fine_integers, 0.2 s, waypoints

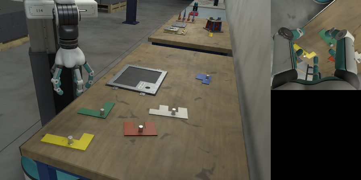R 546 36 131, 0 0 -100, 62 78 0, 94, tips 0 -60 147, 50 -16 147, 31 43 147, -31 43 147, -50 -16 147. Base. Camera 1300 -20 519, -81 33 -48, 35 94 6
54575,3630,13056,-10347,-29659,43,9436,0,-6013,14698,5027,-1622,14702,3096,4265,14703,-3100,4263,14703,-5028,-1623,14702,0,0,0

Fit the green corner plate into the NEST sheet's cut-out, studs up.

55660,6911,10824,-12519,-28836,34,7573,0,-5164,14698,3931,-1224,14702,2396,3265,14704,-2399,3263,14704,-3930,-1225,14702,0,0,0
